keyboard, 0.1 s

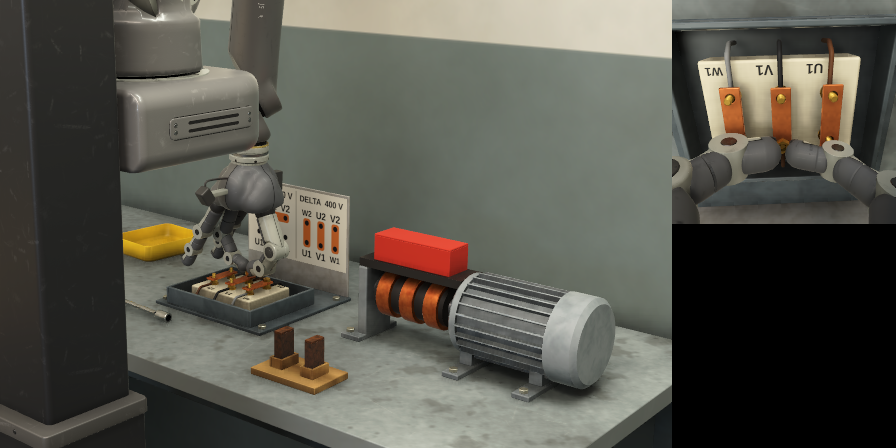R -131 520 1664, -2 100 2, -72 -3 69, 3, tips 0 -15 158, 30 110 169, 0 11 160, -30 108 169. Base. Camera 573, 0 26 97, 100 -1 0

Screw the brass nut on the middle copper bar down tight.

> e9 x3 thumb 0 -2 2 index 0 2 -1 middle 0 2 2 ring 0 2 -1
